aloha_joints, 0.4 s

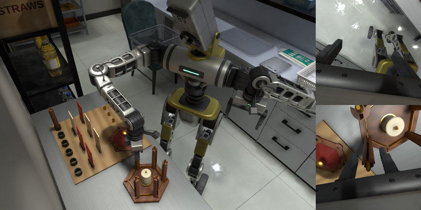R joints 87 28 -97 97 -93 82 -60, 440 -87 155, 0 0 -100, 78 63 0, 48. L joints 109 81 -68 142 126 -111 69, 220 271 354, 0 0 -100, 0 -100 0, 110. Torso joints 468. Base. Camera 925 259 1010, -65 -33 -69, -48 88 3
[1.904, 1.409, -1.195, 2.486, 2.193, -1.931, 1.207, 1.00, 1.525, 0.494, -1.700, 1.694, -1.628, 1.427, -1.045, 0.44, 0.468, 0.000, 0.000, 0.000]

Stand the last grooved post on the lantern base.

[1.905, 1.409, -1.195, 2.486, 2.194, -1.931, 1.207, 1.00, 1.540, 0.498, -1.690, 1.701, -1.614, 1.441, -1.040, 0.43, 0.468, 0.000, 0.000, 0.000]
